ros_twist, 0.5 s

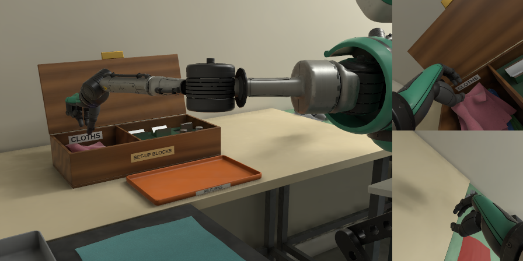R 485 -249 132, 0 1 -100, 100 0 0, 22, tips 15 28 124, 23 66 125, 6 65 125, -10 40 66, -22 39 60. L 663 589 117, 37 1 -93, -93 -1 -37, 27, tips 15 -26 125, 23 -67 125, 6 -68 125, -10 -40 66, -21 -39 59. Base. Camera -514 946 434, 82 -50 -27, -52 -85 -1

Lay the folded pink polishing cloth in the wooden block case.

right_twist: {linear: {x: 0.000, y: 0.000, z: 0.000}, angular: {x: 0.00, y: 0.00, z: 0.00}}
right_gripper: {position: 0.022}
right_thumb: {thumb_x: 0.000, thumb_y: 0.000, thumb_z: 0.000}
right_index: {index_x: 0.000, index_y: 0.000, index_z: 0.000}
right_middle: {middle_x: 0.000, middle_y: 0.000, middle_z: 0.000}
right_ring: {ring_x: 0.000, ring_y: 0.000, ring_z: 0.000}
right_little: {little_x: 0.000, little_y: 0.000, little_z: 0.000}
left_twist: {linear: {x: -0.034, y: 0.007, z: 0.026}, angular: {x: -0.01, y: 0.21, z: 0.00}}
left_gripper: {position: 0.027}
left_thumb: {thumb_x: 0.000, thumb_y: 0.000, thumb_z: 0.000}
left_index: {index_x: 0.000, index_y: 0.000, index_z: 0.000}
left_middle: {middle_x: 0.000, middle_y: 0.000, middle_z: 0.000}
left_ring: {ring_x: 0.000, ring_y: 0.000, ring_z: 0.000}
left_little: {little_x: 0.000, little_y: 0.000, little_z: 0.000}
cmd_vel: {linear: {x: 0.000, y: 0.000}, angular: {z: 0.000}}
